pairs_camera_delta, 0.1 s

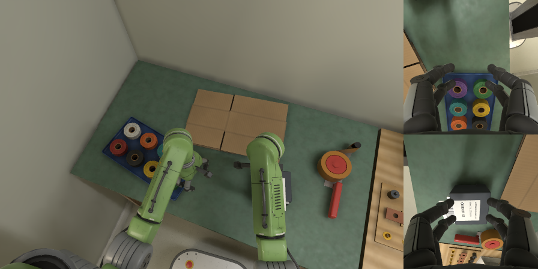R 209 149 919, 18 43 88, 10 -90 42, 60, tips 18 -38 147, 18 38 146, -18 38 146, -18 -38 146. L -26 148 960, 15 47 87, -54 77 -32, 60, tips 18 38 146, 18 -38 146, -18 -38 146, -18 38 146. Base. Camera 1901, -6 -43 -90

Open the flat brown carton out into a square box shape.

R: position x=+0 y=+0 z=+0 grip=+1 thumb thumb_x=+0 thumb_y=+0 thumb_z=+0 index index_x=+0 index_y=+0 index_z=+1 middle middle_x=+0 middle_y=+0 middle_z=+1 ring ring_x=+0 ring_y=+0 ring_z=+1 | L: position x=+4 y=+19 z=+37 rotation rx=+0.1 ry=+0.0 rz=+0.0 grip=-1 thumb thumb_x=+0 thumb_y=+0 thumb_z=+0 index index_x=+0 index_y=+0 index_z=+0 middle middle_x=+0 middle_y=+0 middle_z=+0 ring ring_x=+0 ring_y=+0 ring_z=+0 | base forward=+0 left=+0 turn_left=+0.0
